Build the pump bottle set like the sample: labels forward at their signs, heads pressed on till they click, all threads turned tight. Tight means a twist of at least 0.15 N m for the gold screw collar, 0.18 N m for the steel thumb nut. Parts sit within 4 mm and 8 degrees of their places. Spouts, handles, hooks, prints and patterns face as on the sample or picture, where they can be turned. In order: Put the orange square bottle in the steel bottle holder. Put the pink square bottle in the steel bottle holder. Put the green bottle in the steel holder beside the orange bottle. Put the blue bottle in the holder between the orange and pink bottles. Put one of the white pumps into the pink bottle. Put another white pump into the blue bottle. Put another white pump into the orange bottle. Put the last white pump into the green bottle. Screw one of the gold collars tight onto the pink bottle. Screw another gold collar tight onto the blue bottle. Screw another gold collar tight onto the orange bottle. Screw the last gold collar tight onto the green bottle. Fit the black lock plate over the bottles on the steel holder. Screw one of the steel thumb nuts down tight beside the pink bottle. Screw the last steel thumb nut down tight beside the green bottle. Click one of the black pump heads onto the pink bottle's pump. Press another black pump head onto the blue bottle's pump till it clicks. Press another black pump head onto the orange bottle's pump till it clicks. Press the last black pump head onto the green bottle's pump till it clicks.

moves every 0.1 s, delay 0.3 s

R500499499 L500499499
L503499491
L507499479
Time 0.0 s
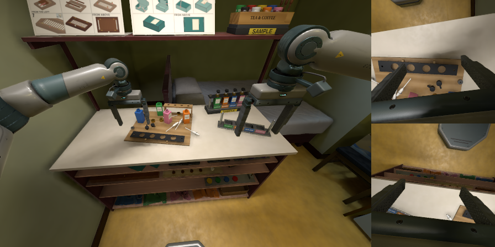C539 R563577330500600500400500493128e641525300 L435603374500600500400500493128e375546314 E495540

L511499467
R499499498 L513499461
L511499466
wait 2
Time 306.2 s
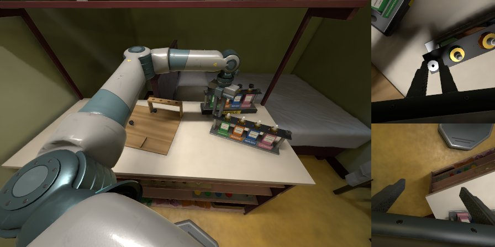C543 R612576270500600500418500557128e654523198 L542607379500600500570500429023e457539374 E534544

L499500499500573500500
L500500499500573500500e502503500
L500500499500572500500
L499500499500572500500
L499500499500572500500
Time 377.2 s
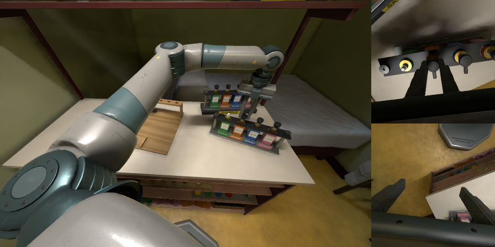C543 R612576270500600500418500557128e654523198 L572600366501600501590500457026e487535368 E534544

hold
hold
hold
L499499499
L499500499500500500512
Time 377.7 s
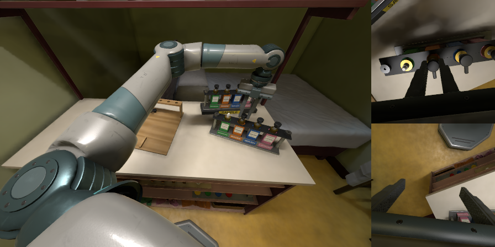C543 R612576270500600500418500557128e654523197 L572600366500600500590500457026e486534368 E534544

hold
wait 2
L497498500
L492484499500504500500
L483470499500510500500
L464468500500522500500
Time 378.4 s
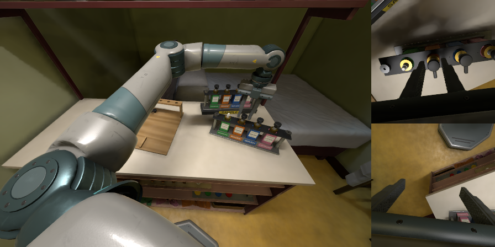C543 R612576270500600500418500557128e654523197 L572600366500600500590500457038e486534368 E534544

L445477502500534500500
L431489507500543500500
L426496512500548500484
L425501516500550501500
L426504518500550501500e430510505
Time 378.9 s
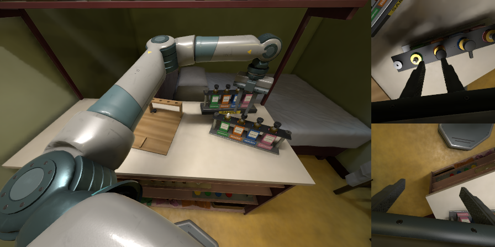C543 R612576270500600500418500557128e653523198 L563592366500600501580500441038e477531370 E534544

L426506519501550501500
L426506520501550501500
L425507520502551501500
L425508521502551502500
L426510522502550502500
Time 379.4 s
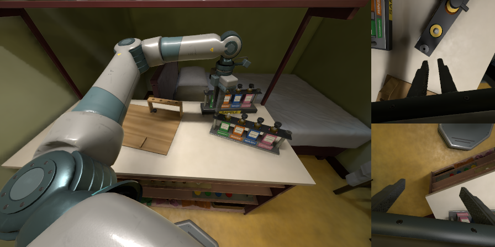C543 R612576270500600500418500557128e654523197 L534592372501600501526501403022e449534373 E534544

L427512523502550502500e434514483
L427515524502550502500
L428517525502551502500
L427521527502551503500
L428524529503550503500
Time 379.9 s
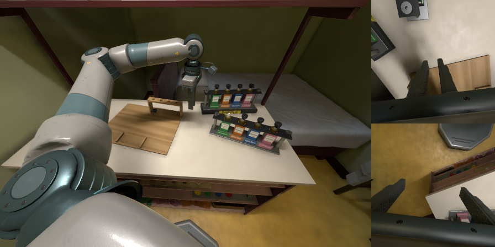C543 R612575270500600500418500557128e654523197 L505595381501600504457504410022e421540369 E534544

L427526531503549503500
L427528532503548503500
L429528532503546503500
L432529532503544503500
L436530530503538503500
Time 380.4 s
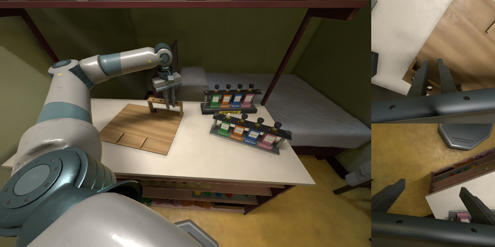C543 R612576270500600500418500557128e654523197 L477605393502600506409504458022e396547359 E534544

L442531529503530503500
L453530525502520502500
L465526520501512502500
L479517512501506501500
L489509505
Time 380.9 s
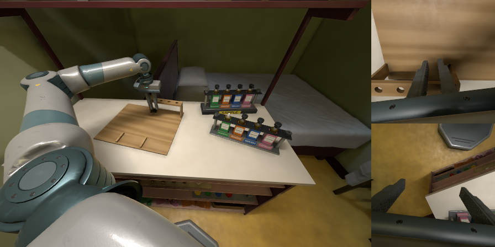C543 R612576270500600500418500557128e655523197 L450617406503600507401502513022e382552348 E534544

L496502501
hold
L500499499
hold
hold
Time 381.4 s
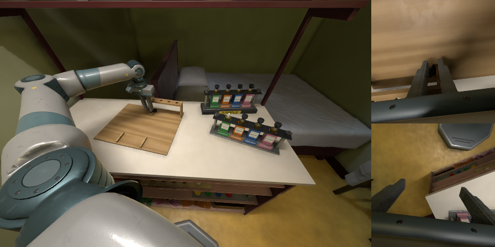C543 R612576270500600500418500557128e655523197 L441624412502600508403500524022e379553346 E534544

hold
L502498498
L503498498
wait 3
L500499498
hold
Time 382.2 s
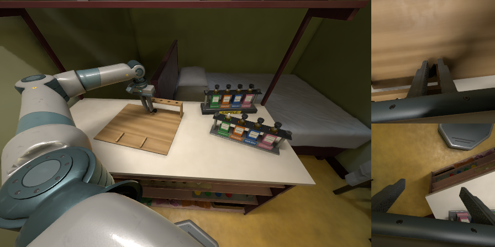C543 R612576270500600500418500557128e655523198 L442624411502600508403500524022e379553346 E534544

L500500499
L501507501
L502516504500501500500e506500506
L502521505
L502522504
L502518502
L503512500
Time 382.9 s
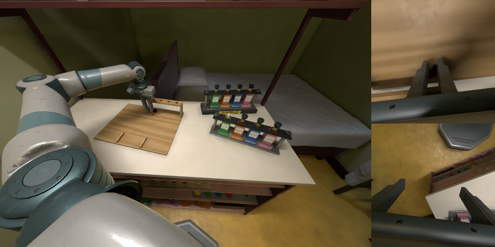C543 R612576270500600500418500557128e655523198 L442626412502600508403500524022e380554347 E534544

L505506498
L507502496
L509500494
L510499493
L510499493
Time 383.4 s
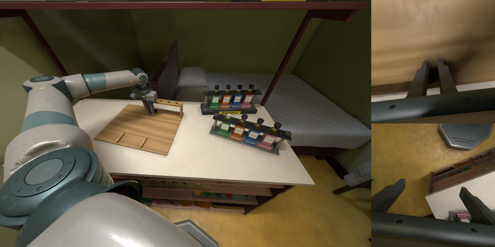C543 R612577270500600500418500557128e655523197 L443634413502600508403500525022e381555348 E534544

L510498494
L508498495
hold
L502499498
hold
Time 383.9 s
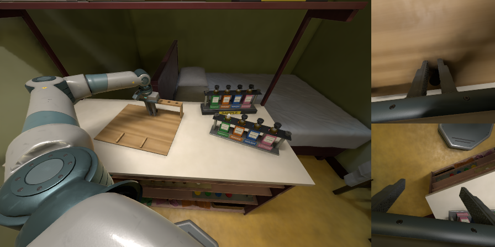C543 R612577270500600500418500557128e655523197 L447635411502600508403500525022e382556349 E534544

hold
L499499503504500499500
L499499506507500498500
L499498507508500498500
L500498505506500499500
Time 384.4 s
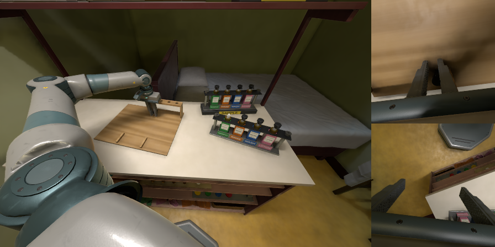C543 R612577270500600500418500557128e655523197 L448634411502600508403500525022e383556349 E534544

L500498504504500499500
hold
hold
hold
hold
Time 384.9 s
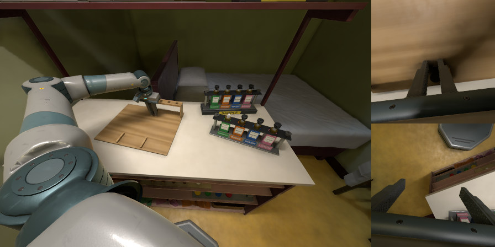C543 R612576270500600500418500557128e655523198 L448634413504599516403500525022e381556347 E534544

L500499499500500500485
hold
hold
hold
L499499493
L498498484500500500497
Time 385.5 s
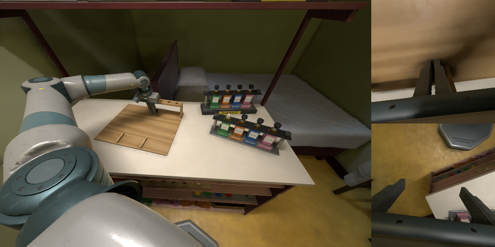C543 R612577270500600500418500557128e655523198 L448634414505598517403500525007e380556347 E534544

L496498475
L494498469
L494499471
L497499479500500500500
L499500488500500500535
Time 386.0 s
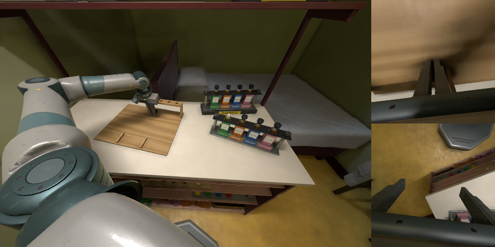C543 R612577270500600500418500557128e655523197 L447634410504598517403500525007e378555345 E534544

hold
hold
hold
L500498503497500501500
L502498511492500502500
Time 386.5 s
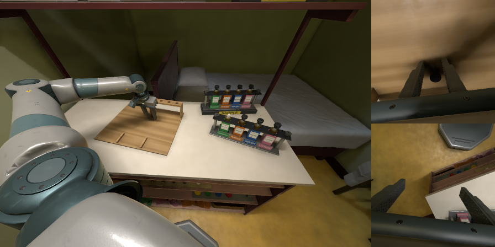C543 R612577270500600500418500557128e655523198 L446634403504598517403500525042e375555342 E534544

L504498517488500503500
L506498519486500504500
Re499500501 L505498515489500503500e529499526
Re500504502 L503497508493500502500
hold
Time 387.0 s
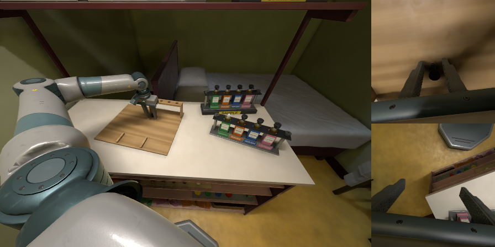C543 R612576270500600500418500557128e655523198 L446634405503599510403500525042e379555346 E534544

hold
L500499499
hold
hold
L501499501
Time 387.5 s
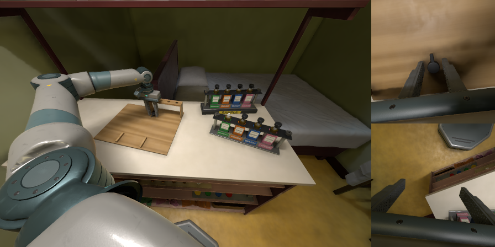C543 R612575270500600500418500557128e655523198 L447633409500600500403500525042e385554351 E534544

L501499502500499500460
L500498502500499500460
L500499501500500500473
hold
hold
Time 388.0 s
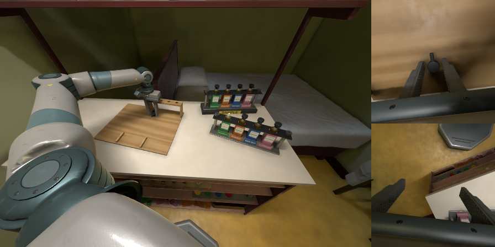C543 R612576270500600500418500557128e655523198 L447633410500600500403500525028e386554352 E534544

hold
L501485498
L505471496
L521455491
L539446485500502500500
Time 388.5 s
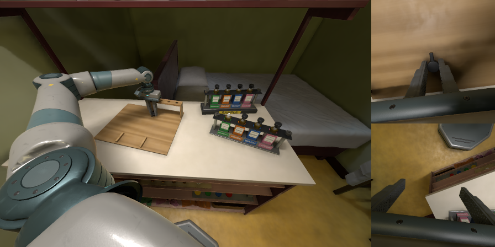C543 R612576270500600500418500557128e655523198 L447633410500600500403500525026e386554352 E534544

L554442481500503500500
L561441478500504500500
L565443477500504500500e540479525
L567446476500504500500
L570452475
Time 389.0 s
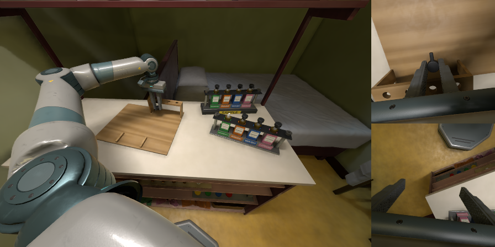C543 R612576270500600500418500557128e655523198 L460615406500600500404500526026e390551355 E534544

L573460473499503500500
L577471472500503500500
L580482471500504500500
L583490471500504500500e569487521
L584495470500504499500
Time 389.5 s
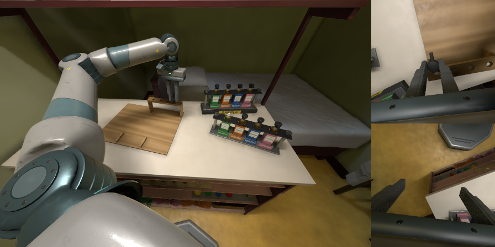C543 R612575270500600500418500557128e654523198 L487596397500600500405500531026e407543364 E534544

L584497470500504499500
L583499470500504499500
L583499471
L582500471500503499500
L575500473500503499500e574494497
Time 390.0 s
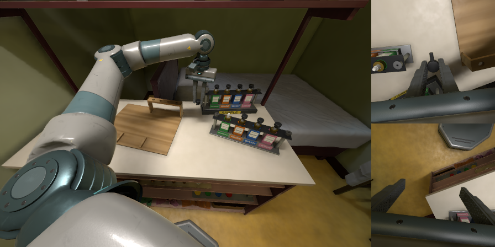C543 R612576270500600500418500557128e654523198 L520593385499600500407499536026e434538372 E534544

L565501476500503499500
L547504483
L529507489
L513507494
L504505497500501500500
